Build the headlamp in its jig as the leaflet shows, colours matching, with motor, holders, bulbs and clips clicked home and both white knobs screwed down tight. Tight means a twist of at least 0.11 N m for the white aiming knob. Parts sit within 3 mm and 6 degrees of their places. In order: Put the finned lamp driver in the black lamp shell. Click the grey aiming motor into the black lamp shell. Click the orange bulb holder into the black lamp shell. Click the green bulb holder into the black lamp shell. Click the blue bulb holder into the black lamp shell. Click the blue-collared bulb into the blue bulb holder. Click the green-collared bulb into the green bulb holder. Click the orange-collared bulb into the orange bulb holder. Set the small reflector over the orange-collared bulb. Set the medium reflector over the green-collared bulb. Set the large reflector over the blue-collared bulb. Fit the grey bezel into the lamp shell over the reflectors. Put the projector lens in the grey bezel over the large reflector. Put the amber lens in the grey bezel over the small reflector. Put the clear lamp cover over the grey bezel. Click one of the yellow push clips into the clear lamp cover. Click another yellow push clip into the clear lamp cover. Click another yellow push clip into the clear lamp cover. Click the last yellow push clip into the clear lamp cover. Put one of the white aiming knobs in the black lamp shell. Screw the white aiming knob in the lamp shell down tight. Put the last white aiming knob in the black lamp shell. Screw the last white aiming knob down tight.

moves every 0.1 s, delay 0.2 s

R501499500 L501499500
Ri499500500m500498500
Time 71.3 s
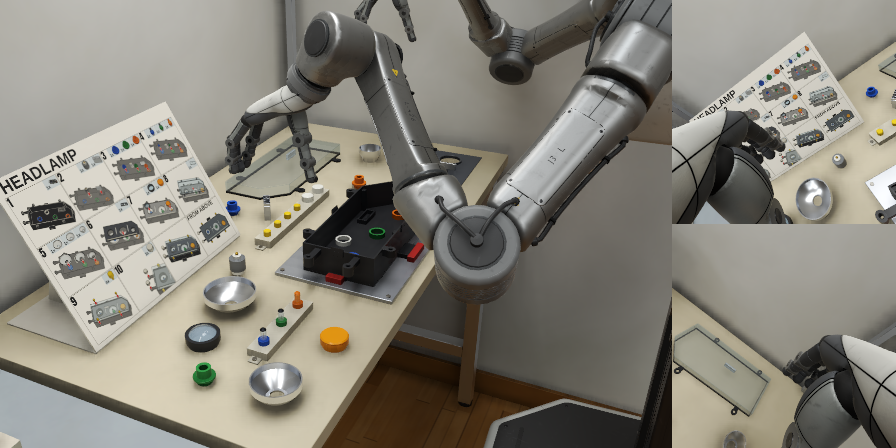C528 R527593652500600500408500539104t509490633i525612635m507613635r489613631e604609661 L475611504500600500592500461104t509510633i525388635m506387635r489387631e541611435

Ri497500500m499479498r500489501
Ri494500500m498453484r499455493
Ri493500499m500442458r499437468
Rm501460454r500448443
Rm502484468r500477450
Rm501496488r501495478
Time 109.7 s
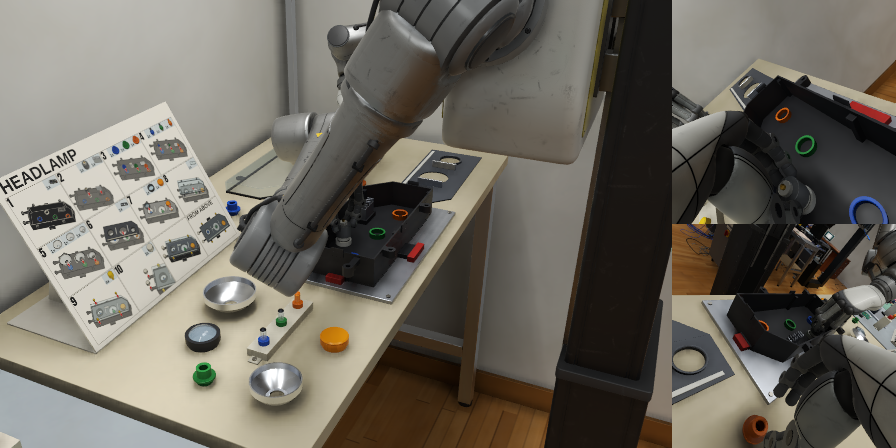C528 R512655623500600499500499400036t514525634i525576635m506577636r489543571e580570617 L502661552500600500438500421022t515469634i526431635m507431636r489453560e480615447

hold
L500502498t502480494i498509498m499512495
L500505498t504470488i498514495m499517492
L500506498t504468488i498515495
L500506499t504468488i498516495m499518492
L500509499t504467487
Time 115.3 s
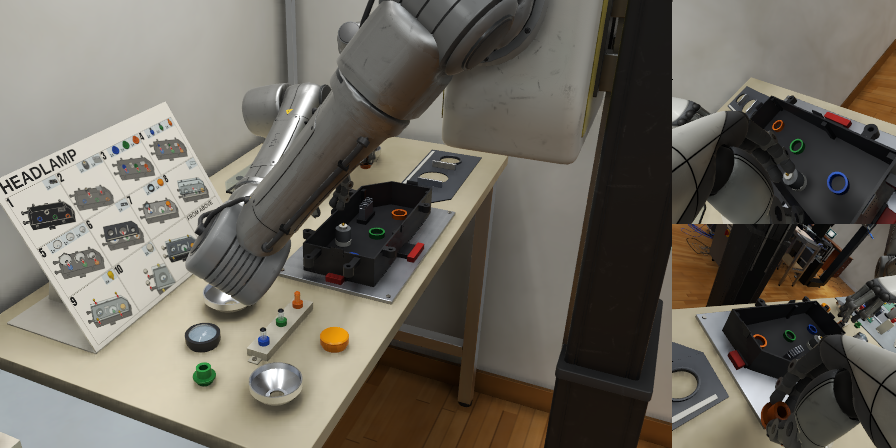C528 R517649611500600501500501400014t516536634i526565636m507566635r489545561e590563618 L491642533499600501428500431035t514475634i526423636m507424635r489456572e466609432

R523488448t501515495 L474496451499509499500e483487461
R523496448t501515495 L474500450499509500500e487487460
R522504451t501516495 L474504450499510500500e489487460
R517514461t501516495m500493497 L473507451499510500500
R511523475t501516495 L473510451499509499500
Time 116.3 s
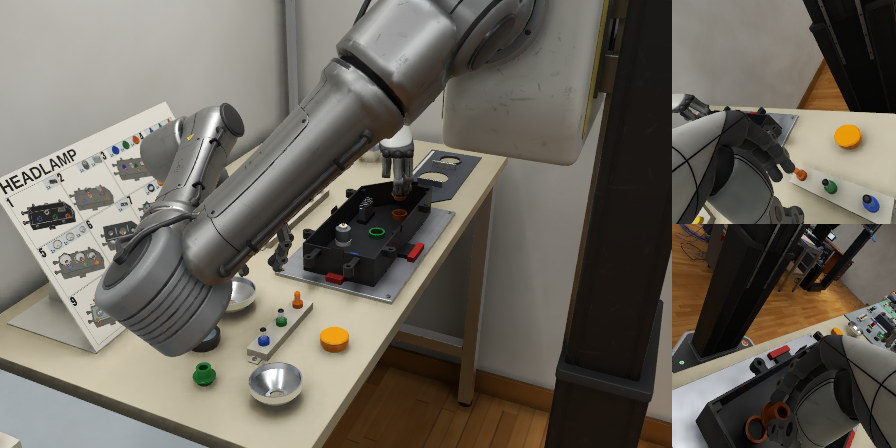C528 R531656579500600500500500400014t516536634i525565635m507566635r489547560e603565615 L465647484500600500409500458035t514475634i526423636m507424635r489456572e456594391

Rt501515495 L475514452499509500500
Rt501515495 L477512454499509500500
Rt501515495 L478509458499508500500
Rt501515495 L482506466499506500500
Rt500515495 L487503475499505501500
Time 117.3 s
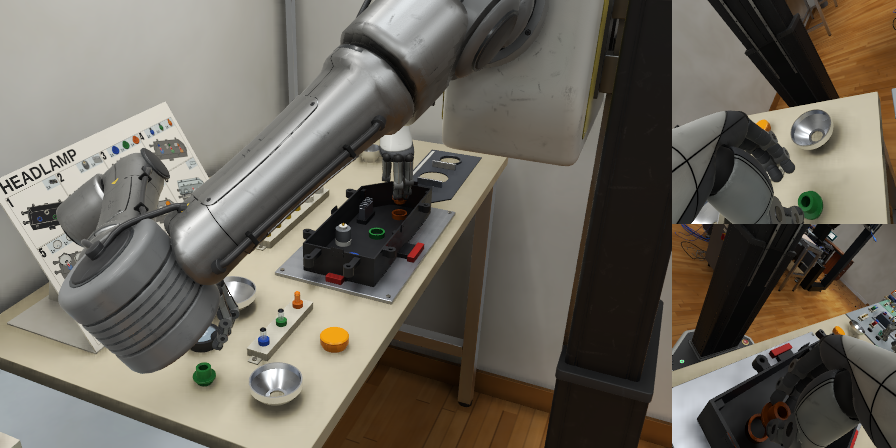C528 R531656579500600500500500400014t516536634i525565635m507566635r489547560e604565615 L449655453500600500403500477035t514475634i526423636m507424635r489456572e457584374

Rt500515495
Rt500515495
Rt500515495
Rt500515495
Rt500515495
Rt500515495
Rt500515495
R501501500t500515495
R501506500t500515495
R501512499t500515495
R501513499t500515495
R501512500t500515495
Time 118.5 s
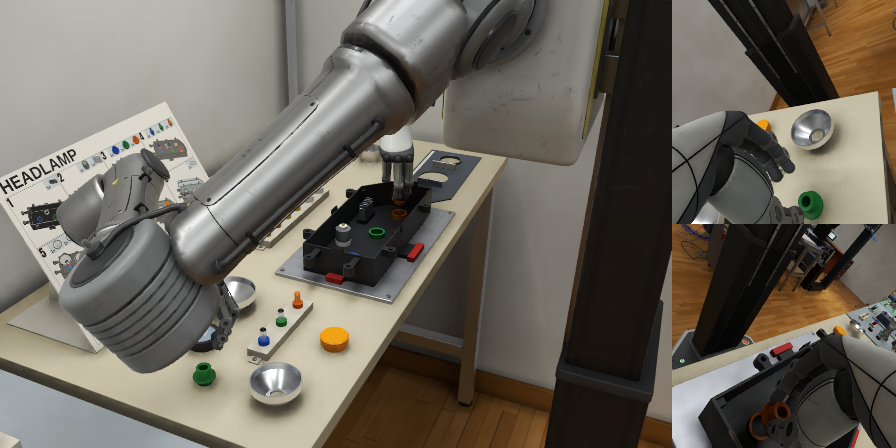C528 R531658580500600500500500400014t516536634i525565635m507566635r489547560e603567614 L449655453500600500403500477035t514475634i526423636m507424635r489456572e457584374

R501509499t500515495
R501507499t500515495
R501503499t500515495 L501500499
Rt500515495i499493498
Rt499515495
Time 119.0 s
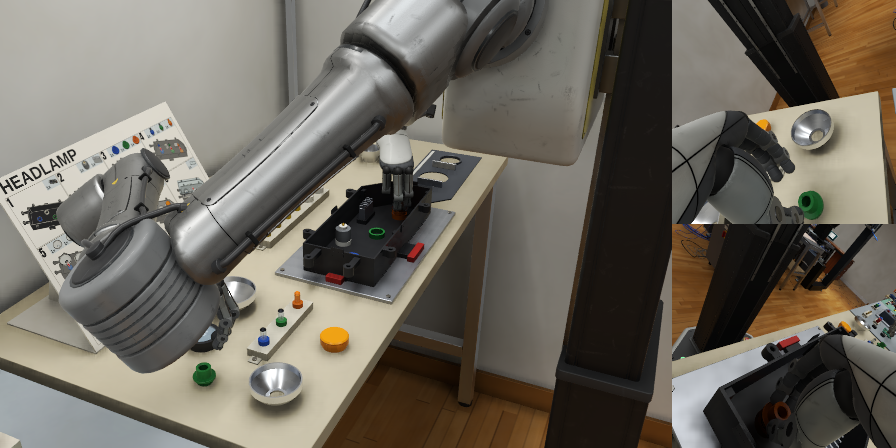C528 R531663580500600500500500400014t516536634i525565635m507566635r489547560e603570613 L449655453500600500403500477035t514475634i526423636m507424635r489456572e457584374

Rt499515495
R501500499t500519494i498491497m500491496
R501504499t502530487i497485494m499485493
R501507499t502534485i497483494m499484492
R501509499t502534484i497482493m499483491
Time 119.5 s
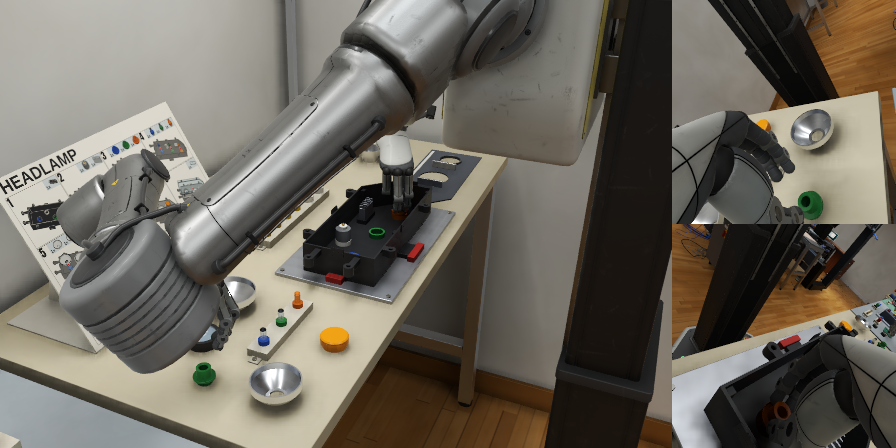C528 R531664580500600500500500400014t516536634i525565635m507565635r489547560e603570613 L449655453500600500403500477035t514475634i526423636m507424635r489456572e457584374

R500511499t502535484m500484492
R500511500t504535484
R500511500t504535484i498485494
Rt504534485i498486495m499486493
R501510500t504533486m499487494
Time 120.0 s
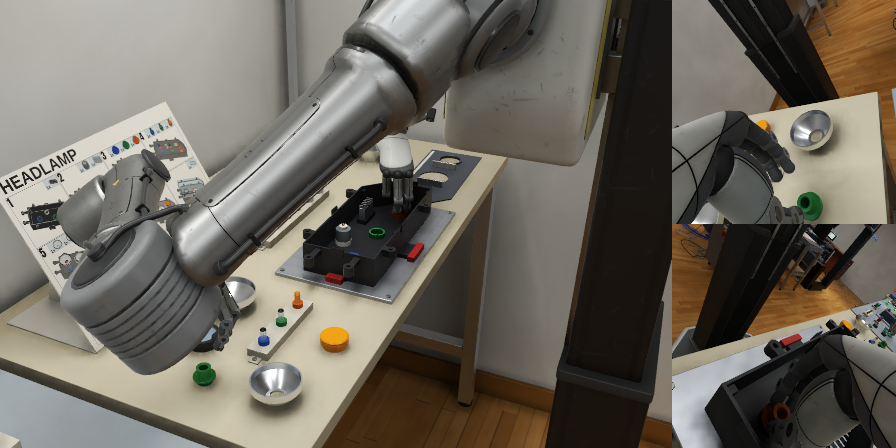C528 R531665579500600500500500400013t516534634i525564634m507563634r489547560e602571613 L449655452500600500403500477035t514475634i526423636m507424635r489456572e457584374

R501506500t504533486
R501502500501499500500t504532486
R501502500t504532487
Rt503531488i497487496
Rt503530488
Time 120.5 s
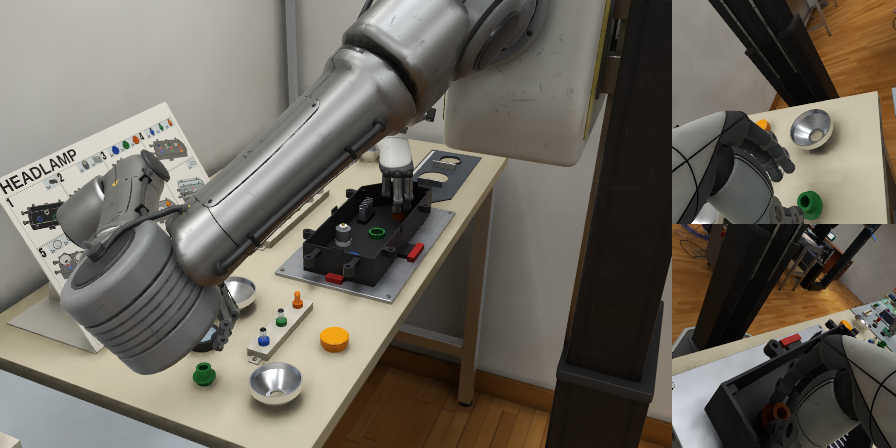C528 R531665579500600499500499400013t516535634i526564634m506564634r489547560e602571613 L449655453500600500403500477035t514475634i526423636m507424635r489456572e457584374

Rt503530488m500487494
Rt503526490i498490496m500490495
R500502500t502519494i499493498m500493497
R500501500t501514496i499496499m500495498
R500500499t501511497i500497499m500496498
R500498499t501508498i500498500m500497499
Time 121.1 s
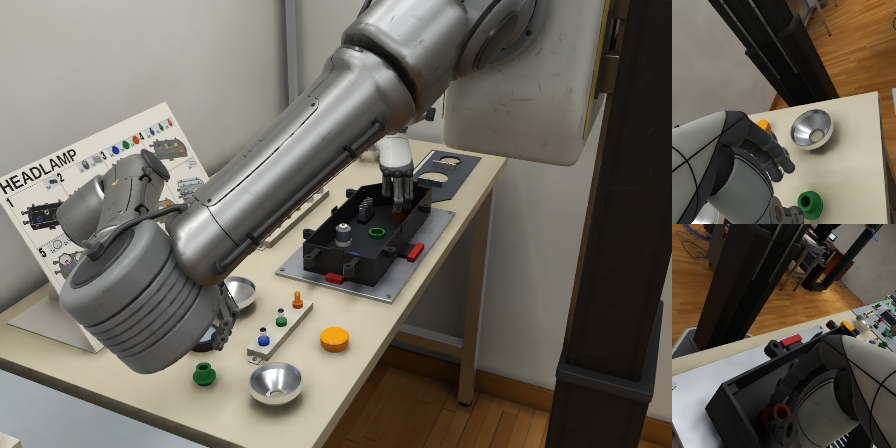C528 R532665579500600500501500400013t516534634i525564635m507564635r489547560e602571613 L449655453500600500403500477035t514475634i526423636m507424635r489456572e457584374

R501496499t501507498i500499499m500498499
R501494499t500505499i499499500r500499502
R501494499m500498499r500498503
Rt500503499r500498504
Ri500498499m500498499r500499503
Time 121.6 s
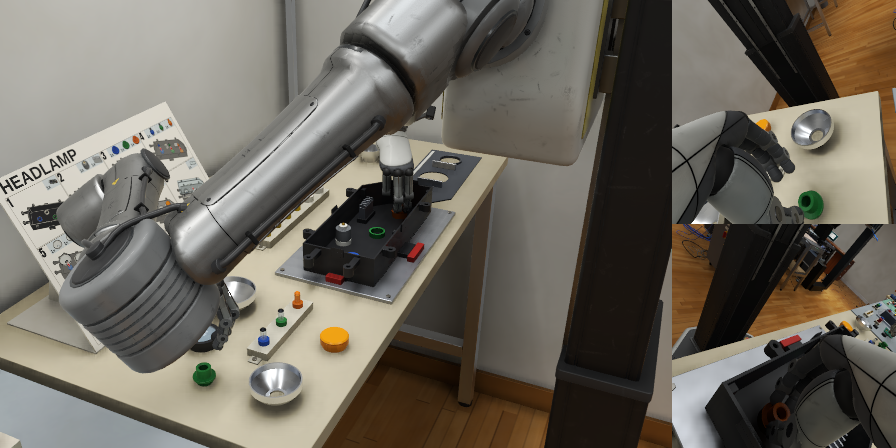C528 R532664579500600500501500400016t516534634i526565635m507565635r489546562e602570613 L449655453500600500403500477035t514475634i526423636m507424635r489456572e457584374

Ri500499499r500499503
Rt500502500i500499500m500499500 L501501500
R500499500t500501500r500500499 L501507500
R500500499t500499500i499500500m500501500 L501515500
L500522500
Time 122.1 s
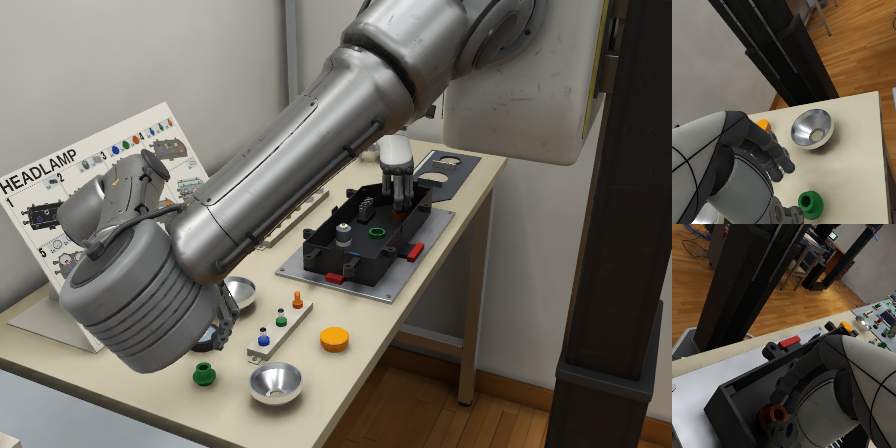C528 R532663580500600500501500400017t516533635i526566636m507566636r489544566e603570613 L449656453500600500403500477035t514475634i526423636m507424635r489456572e457585375

Rt500499500i500501500 L500524500t500499500i500504499m500502500
R501500500t500499500i500502500m500502500 L501521500t501496500i500507499m500505500
R501499500t500497500i500504500m500503500 L501515499t501492500i500510499m500508500
R501491499t499495500i500507500m500507500r500500502 L501507499t502490500i500511500m500510500
R501482499r500499504 Lt502490500i500504500m500505500
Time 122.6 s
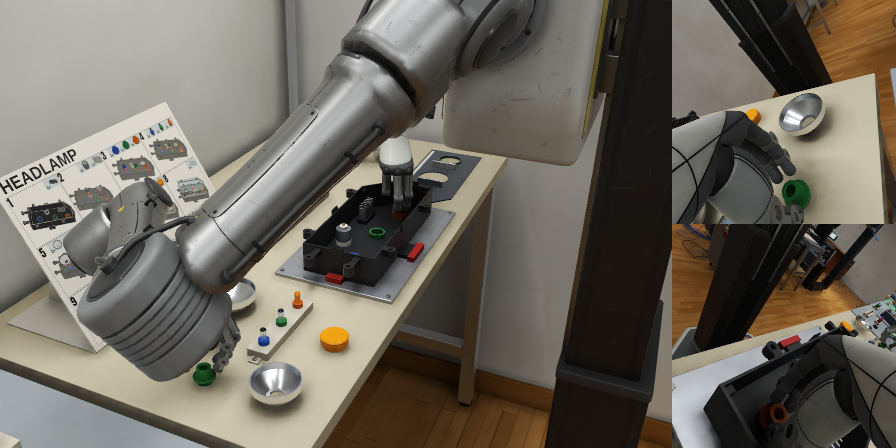C528 R531663580500600500501500400020t515531635i525568636m507568635r489544564e602570613 L449666453500600500403500477028t515472634i526429635m507427635r489456572e459589377

R501478499t500498500i500503500r500499505 Lt500498500i500504500m500505500
R500480499m500501500r500499504 Lt500498499i499502499m500502499r500500499
R500488499r500500503 Lt500492497i499505498m500505497r500500497
R500495499 Lt501484495i499507498m499507497
Lt501484495i499507498m499507497r500500497
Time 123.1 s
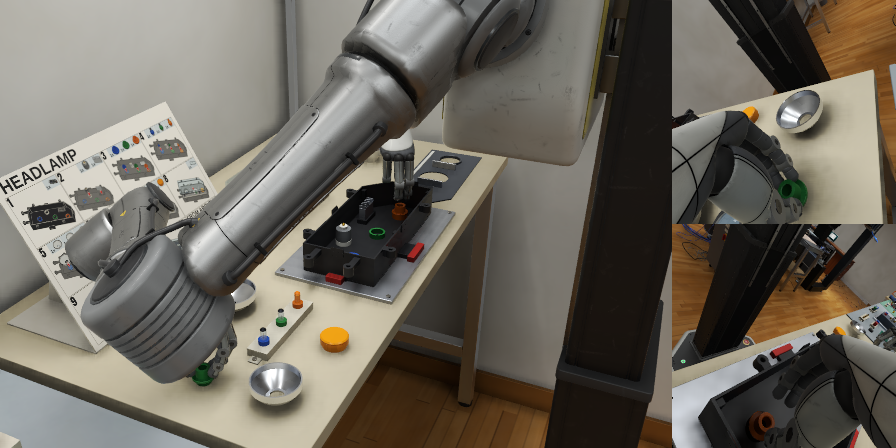C528 R531655580500600500501500400031t515527634i525574636m507574635r489543570e604565615 L449667453500600500403500477016t516467634i526436635m507434636r489456571e459590378

Lt501484495i499508498m500508497r500500497
R500498500500501500500t500499500i500501500m500501500 L501498499t501485495i498509497r500500497
R496494502500504500500t500498500i500503500m500503500 L501492500t501485495r500500497
R490489505500508500500 L502484502t501485495r500500497
R479486511500514500500 L507476510t501485495m499508497r500499497
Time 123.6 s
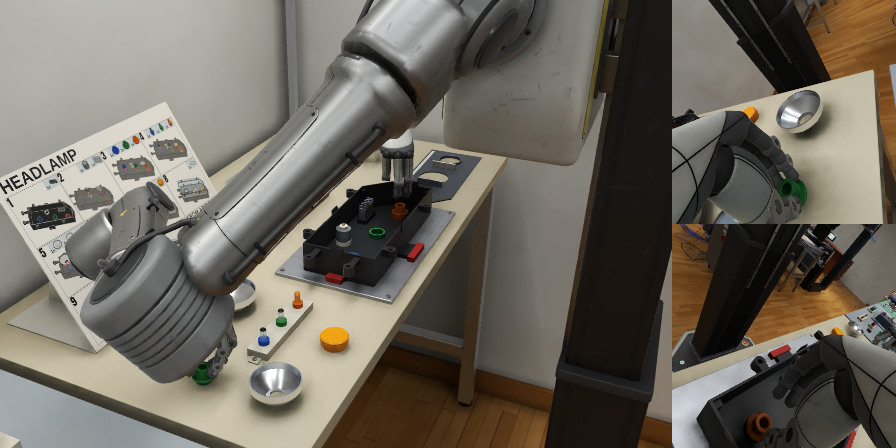C528 R531654580500600500499500400033t515526634i525575636m507575635r489543571e604564615 L449666453500600500403500477013t516465634i526436635m507435635r489456566e459590377

R470485517500518500500 L514472520t501485495r500499497
R462485521500522500500 L522473531t501485495
R458487524500524501500 L528476539t501485496r500499498
R455488525500526501500 L531480544t501485496
R455489524500526501500e482505502 L531483545t501485495r499499499
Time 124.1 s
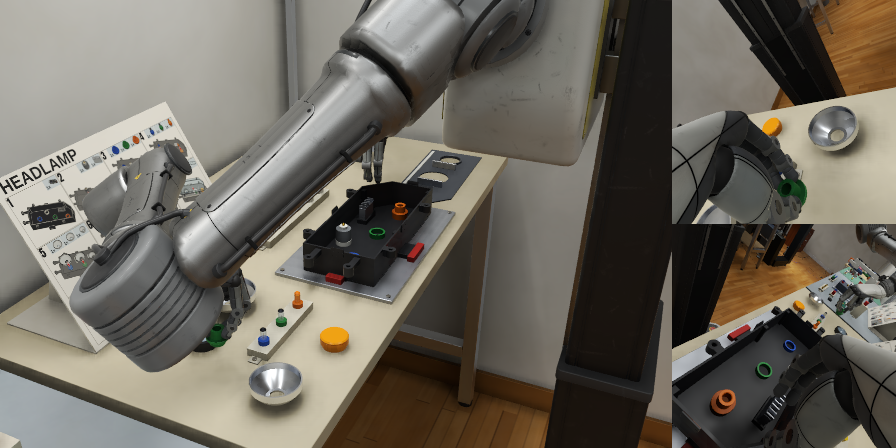C528 R514647589501600500466500406036t514525634i525577636m507577635r489543571e600563616 L457654466500600500403500477013t516465634i526436635m506435635r489455562e456589382

R454490524501526501500 L532486546t501485495r499499499e497516539
R454491524501525501500 L532488546t501485495e499517542
R453492523501525501500 L533489546t500485495e500516544
R453492523501526501500 L532490546t500485495e501513546
R453493523501526501500 L533492546t500485495
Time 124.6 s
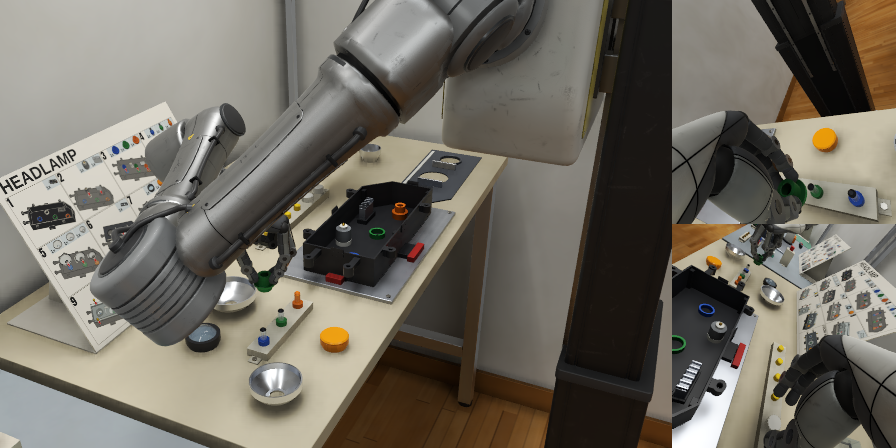C528 R490642602501600499428500431036t514525634i525577636m507577635r489543571e590567617 L473647490500600499403500477013t516465634i526436635m506435635r488454560e454597402

R454494523501526501500 L532493546t500485495
R453494523501526501500 L532494547t500485495
R453495522502525501500 L533495547t500485495
R457496519502523501500 L533496547t500485495
R463497516502521500500 L533496546t500485495
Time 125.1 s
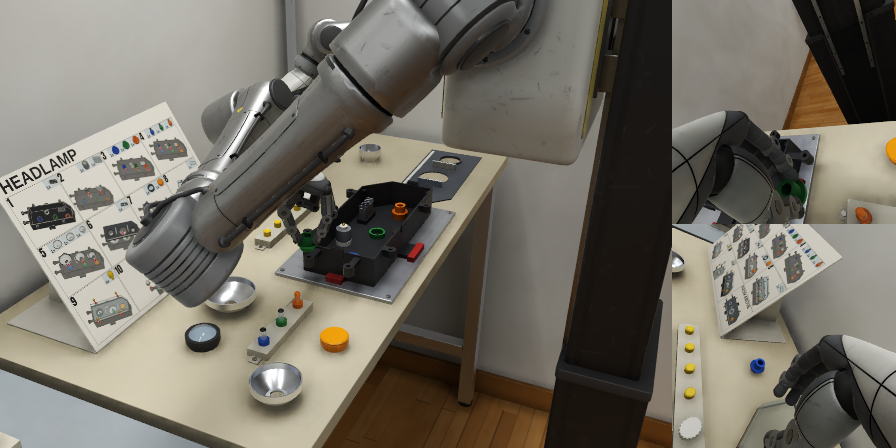C528 R466640615501600499405500470036t514525634i525577636m507577635r489543571e575574615 L489644515500600499403500477013t516465634i526436635m506435635r488454560e457601427

R472498512501516500500 L533498546t500485495
R481498508502511501500 L533499546t500485495e520501549
R491498504 L533501546t500485495e523499549
R498499500 L532503546t500485495e525497548
L530506544t500485495e523493545
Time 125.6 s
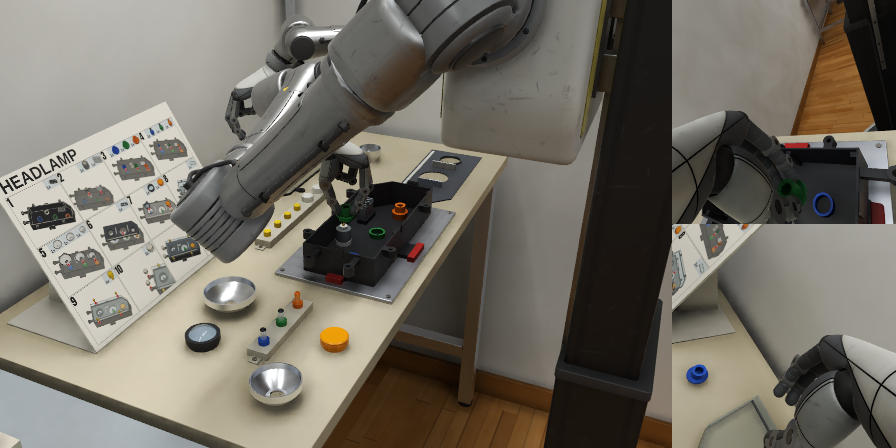C528 R452639621500600499400500494036t514525634i525577636m507577635r489543571e564578612 L506643540500600499403500477013t516465634i526436635m506435635r488454560e466602453

R501499498500500500500 L528509539t500485495e513484541
R500499498 L521516529t500485495e503479533
L512522518t499485495e498481523
L504523507t499485495e496486514
L501520501t499485495e496490507
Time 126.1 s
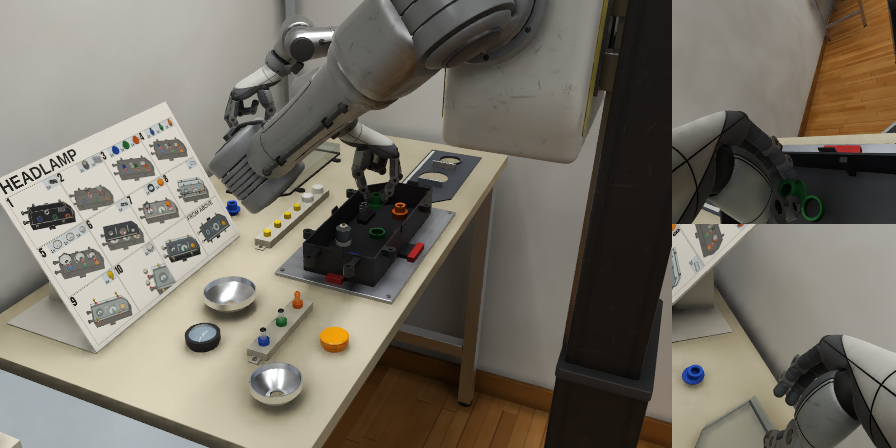C528 R452639621500600499400500495036t514525634i525577636m507577635r489543571e564579611 L518650559500600499403499477013t516465634i526436635m506435635r488454560e471594472

L499512498t499485495e497495503
Lt499485495
Lt499485495
Lt499485495
Lt499485495
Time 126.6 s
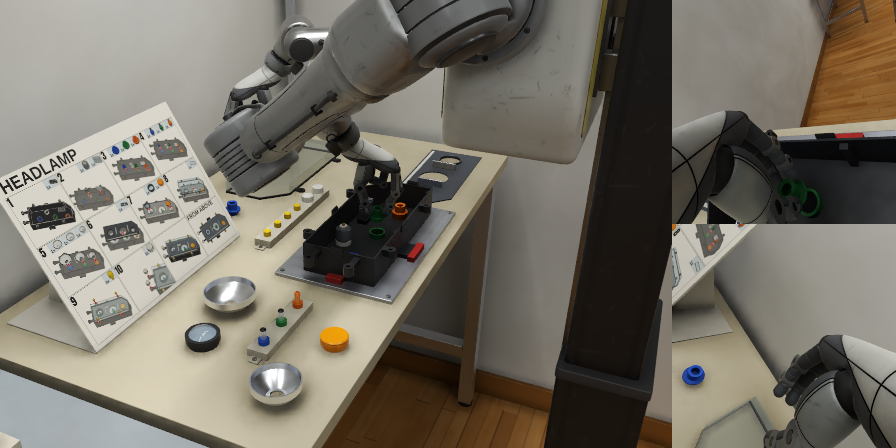C528 R452639621500600500400500495036t514525634i525577636m507577635r489543571e564579612 L518656559500600500403500477013t516465634i526436635m506435635r488454560e470592474

Lt499485495
Lt499485495
L500499498t499485495
Lt499485495
Lt499485495
Lt499485495
Lt498485495
L501502498t498485495e500497503
L502508497t498485495e498494505
L502512497t498485495e498492507
L501512498t498485495m500507497e499494507
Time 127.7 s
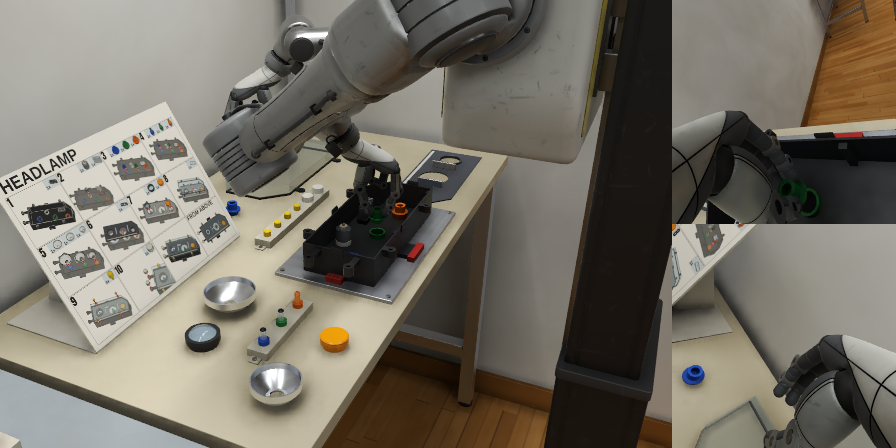C528 R452639621500600500400500495036t514525634i525577636m507577635r489543571e564579612 L518657559500600500403500477013t516465634i526436635m506435635r488454560e469592474

L501509499t498485495e500495506
L501507499t498485495e501496506
L500505498t498485495e501496505
Lt498485495
Lt498485495
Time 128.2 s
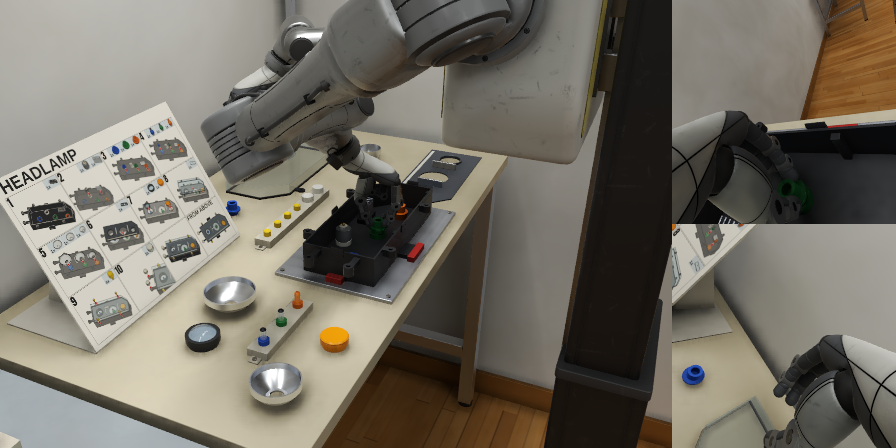C528 R452639621500600500400500495036t514525634i525577636m507577635r489543571e564579612 L519663559500600500403500477013t516465634i526436635m507435635r488454560e468588476

Lt498485495
Lt498485495
L501501499t499476491i498513495m499512495r500500501
L501505499t501467485i497518492m499516492e502498505
L501508498t501466485m499517492e502496506
L500509498t501466485i496518493e502496507
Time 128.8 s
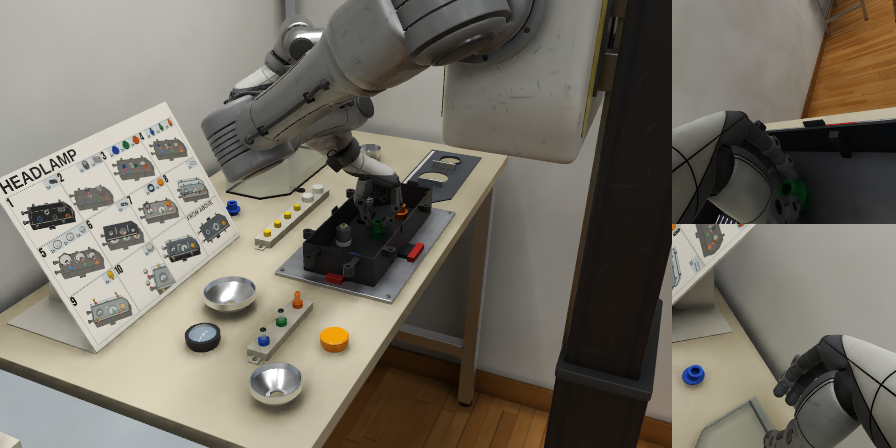C528 R452639621500600500400500495036t514525634i525577636m507577635r489543571e564579612 L519664559500600500403500477012t516465633i526437635m506436635r488454561e468588477

L500509498t501465484i496517493r500500499e503498506
L500509498t504465485i496516494
Lt504467485i497515494
Lt504468487i497514495m500513494
L499507498t503470488i497513495
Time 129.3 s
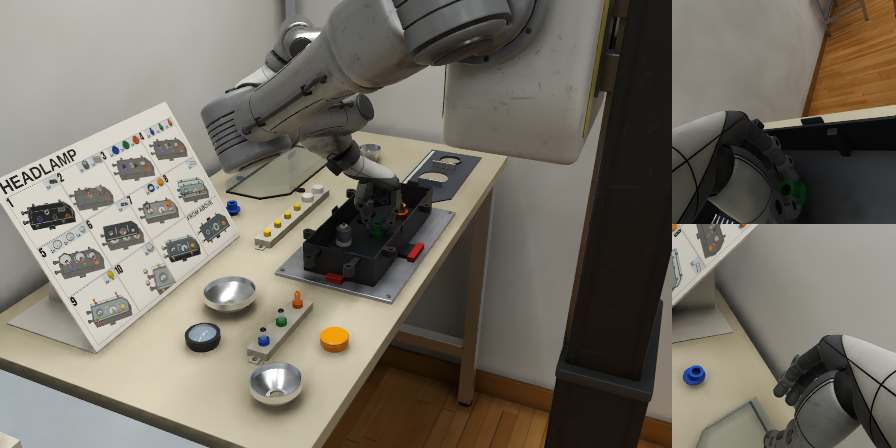C528 R452639621500600500400500495036t514525634i525577636m507577635r489543571e564579611 L519665559501600500403501477012t516466634i526439634m506437634r488454560e468586478

L499502498t503471489i497512496m500512495
L500500498t503472490i497512496m500512495
L500500498t503473490i497512496m500512494
Lt503475491i497511496
Lt502476492i498511496m499511495
Lt502477492
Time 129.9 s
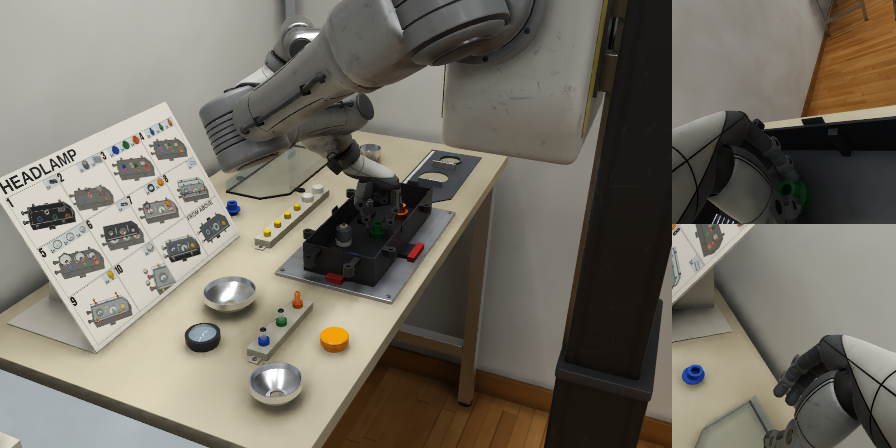C528 R452639621500600499400500495036t514525634i525577636m507577635r489543571e564579612 L519665559500600500403500477012t516466634i525438635m507436635r488454560e467586478

Lt501483495i499507498m500507497
Lt501488496i499505498m500505497
L500499498t501491497i499504498m500504498
L500497498t500494498i499503499m500503498
L500495498t500495499i499502499m500503499r500500501
L500493499t500496499m500502499r501501502
L501493499t500497499i500502499r501501504
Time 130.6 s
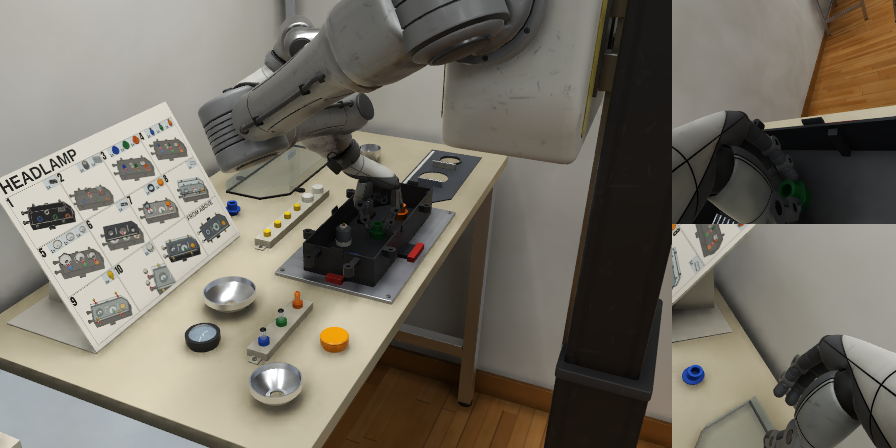C528 R452639621500600499400500495036t514525634i525577636m507577635r489543571e564579612 L519664559500600500403500477015t516467634i526436635m506435635r488454560e467585478

Lt500498500i500502500m500502499r500501504
L501497498r500501504
Lr500501503
Li500501500
Lt500499500m500501500
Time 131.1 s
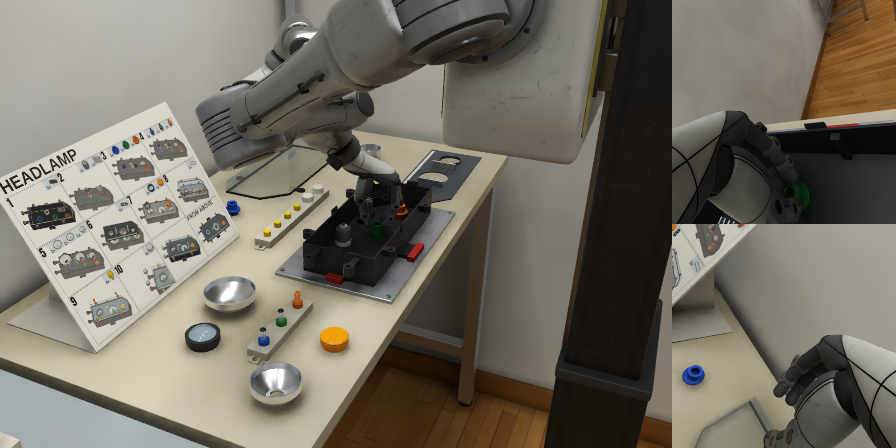C528 R452639621500600500400500495036t514525634i525577636m507577635r489543571e564579612 L519663559500600500403500477015t516467634i526437635m506435635r489456566e466585478

L500501499t500501500i500499500m500499500r500499499
hold
Lt500501500i500499500m500499500
Lt500501500i500499500m500499500r500500499
Lt500502500i500498500m500498500
L501496498t499505500i500495500m500494500
L501489498i500491500m500493500r500501503
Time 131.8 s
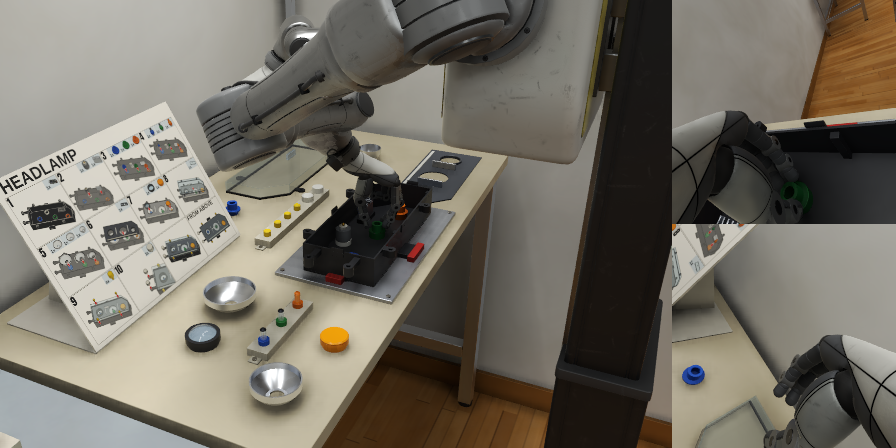C528 R452639621500600500400500495036t514525634i525577636m507577635r489543571e564579612 L519663559500600500403500477019t515469635i526435636m506433635r489455565e467585478

L500481498t500502500i500493500r500501505
L500475499r500501505
L501475499
L501479499
L500486498r500500501
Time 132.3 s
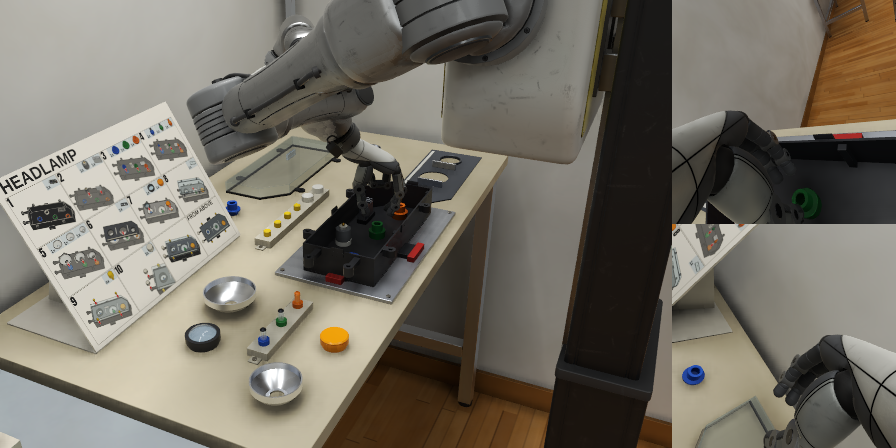C528 R452639621500600500400500494036t514525634i525577636m507577635r489543571e564579612 L519654559500600500403500477030t515473635i526427636m506426635r489456570e463581477

hold
hold
hold
Lt500501500i500498501m500501500
Lt498508501i498488502m499508496
Lt496522502i496475502m499523476
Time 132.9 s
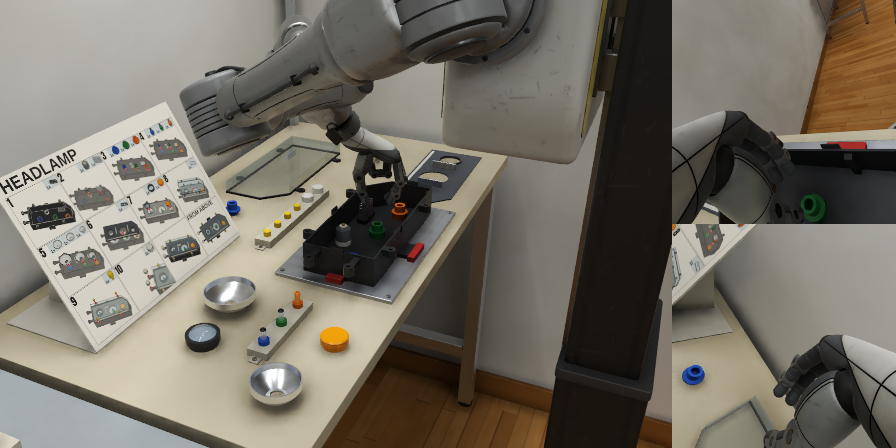C528 R452639621500600500400500495036t514525634i525577636m507577635r489543571e564579612 L519651559500600500403500477030t515473635i526426636m506427635r489456571e462580477

Lt495531499i495470499m500524458
Lt496528497i494475496m501513457
Li494486497m501504472
Lm500501488
Lm500501495
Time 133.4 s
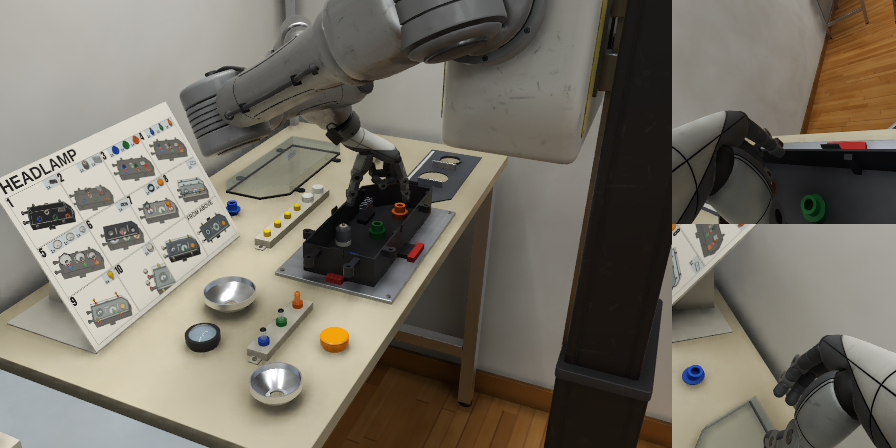C528 R452639621500600500400500495036t514525634i525577636m507577635r489543571e564579612 L519651559500600500403500477072t509508634i518389635m506452585r489456571e462580477

hold
R499500495500502500500 L498498494t501495501i500503501
R497504488500505500500 L494497487500499500500t501492501i500506501
R494510478500509500500 L487496476500497500500t502489500i500509500e481497480
R492515468501514500500 L481495465500495500500t502490500i500510500
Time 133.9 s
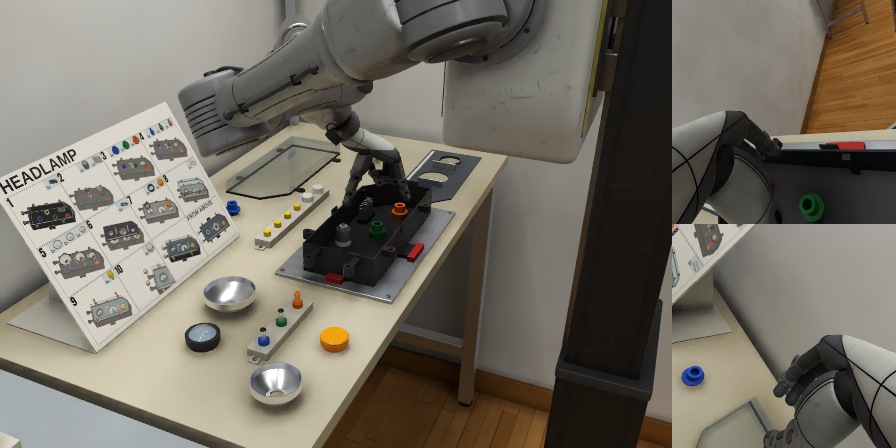C528 R452640619500600499400500498036t514525634i525577636m507577635r489543571e563580611 L518650557500600500403500476066t509505634i516393636m506453580r489456571e460579475

R489517461501517500500 L476495457500494500500t502491499i500509499
R488519458501518500500 L473497452500493499500t502491496i500509496
R488519458501518501500 L472499449499493499500t503490493i500510493
R489519460500518500500 L472501448499492500500t503490490i500510490
R491516466500515500500 L472503449499492500500t502490492i500510492
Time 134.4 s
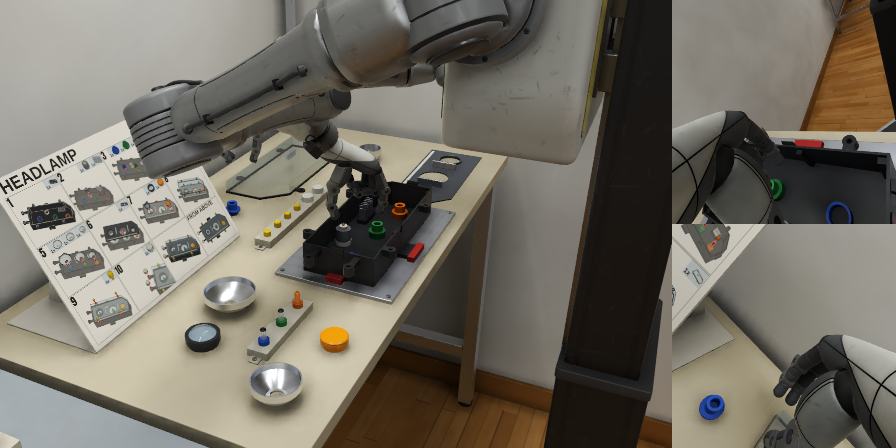C528 R446649601500600500403500526036t514525634i525577636m507577635r489543571e559597598 L505649535500600501406500466040t513488630i517410632m506453580r489456571e445579452

R493513474501511500500 L471504449499493500500t502491495i500509495
R496507484501507500500 L472505450500493500500t501493499i501509499
R498502493 L472506450500493500500t501495500i501505500
L472506450499493500500i501505500
L472506450499493500500t500497500i500504500
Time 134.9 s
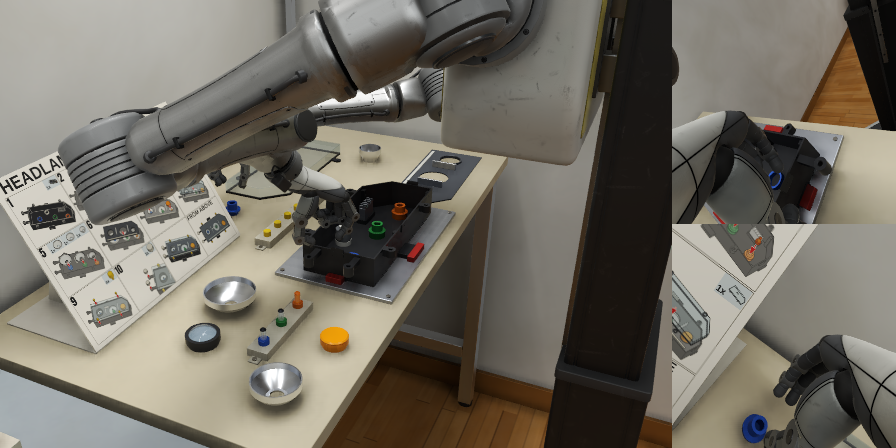C528 R443655590500600499410501543036t514525634i525577636m507577635r489543571e554606587 L490651509500600501412500453020t515475623i517425624m506453580r489456571e439577421

L473507450499493500500t500499500i500501500e500484448
R501499499 L472507450499493500500t499502500i500503500m500500499r500500499e502481449
L473506452499493500500t500498500i500501500m501500500r500501500e504481453
L475505455500494500500t500498499e506482458
L480503463500495500500m500500499r500500499
